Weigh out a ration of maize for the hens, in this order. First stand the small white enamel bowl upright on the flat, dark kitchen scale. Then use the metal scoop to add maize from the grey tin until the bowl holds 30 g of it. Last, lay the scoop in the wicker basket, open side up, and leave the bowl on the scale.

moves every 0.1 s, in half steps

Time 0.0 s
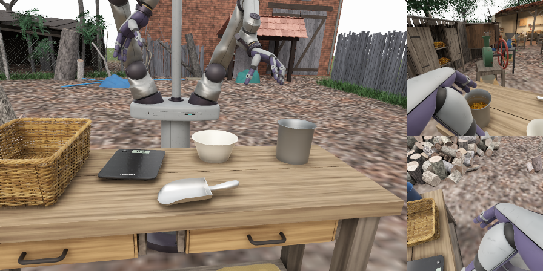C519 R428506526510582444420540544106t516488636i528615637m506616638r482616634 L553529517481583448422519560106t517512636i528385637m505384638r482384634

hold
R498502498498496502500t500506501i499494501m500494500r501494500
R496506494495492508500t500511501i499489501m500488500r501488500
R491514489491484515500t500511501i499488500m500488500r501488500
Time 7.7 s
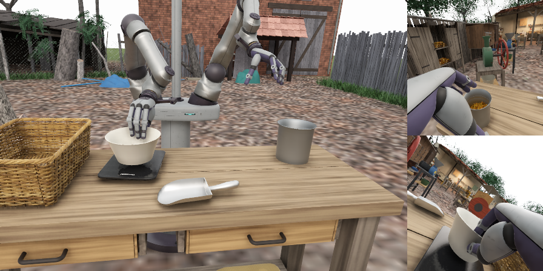C519 R449571467495585447490447416000t517544636i523558638m506557638r487564633 L553529517481583448422519560106t517512636i528385637m505384638r482384634

R479532494500508502500
R492528499
R500518500
R502512502
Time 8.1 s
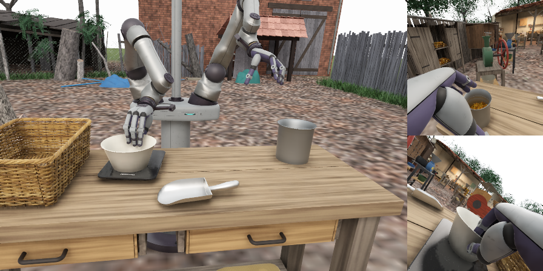C519 R447577466493585448489447416000t517544636i523558638m506557638r487564633 L553529517481583448422519560106t517512636i528385637m506384638r482384634

hold
hold
R500502500t502531485i498478489
R500504500t501516494i499489496m500495497r500498499
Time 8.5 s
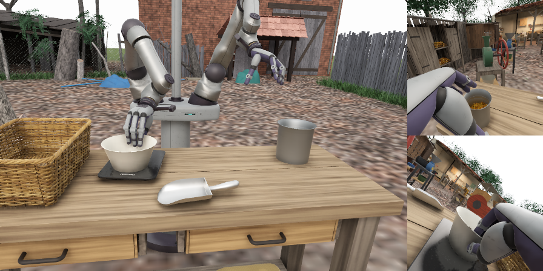C519 R448577467493585447489447416000t517544636i523558638m505557638r487564633 L553529517481583448422519560106t517512636i528385637m506384638r482384634

Rt500499500i500501500m500501500r500501500
hold
Rt500498500i500501500m500501500r500501500
Rt500498500i500501500m500502500r500502500
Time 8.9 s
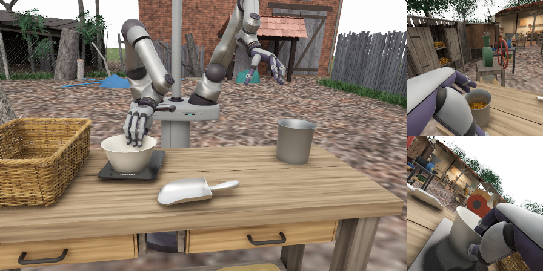C519 R448577467493585447489447416003t517541636i523561639m505559638r487566633 L553529517481583448422519560106t517512636i528385637m505384638r482384634

Rt500497500i500502500m500503500r500503500
Rt500491500i501511499m500510499r499509500
Rt500486500i502516498m500513499r499511500
Ri501512499m500513500r499511500
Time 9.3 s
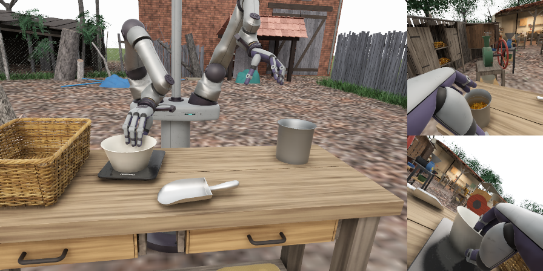C519 R448577467493585447489447416026t517530636i525574638m505571638r486576633 L553529517481583448422519560106t517512636i528385637m505384638r482384634

Rt500494501i500505500m500507500r500506500
Rr500501500
Ri500499500r500497500
hold
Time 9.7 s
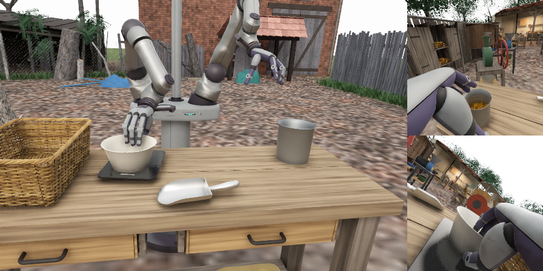C519 R448577467493585447489447416033t517527637i525576638m505576638r486578633 L553529517481583448422519560106t517512636i528385637m506384638r482384634

hold
Lt501500500i500499500
Lt522487503i501492497m500495500r500499500
Lt555454495i502480490m500482497r499490497
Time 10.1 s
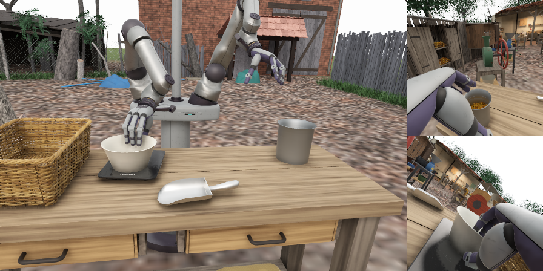C519 R448577467493585447489447416032t517527637i525576638m505576638r486577633 L553529517481583448422519560106t531505638i529380635m506381638r482383634

Lt563423474i504466478m500464488r498477490
Lt535405453i504469476m500455476r497467481
Lt492418452i502480482m500471483r497473483
Lt475451471i501493492m500484486r498484487
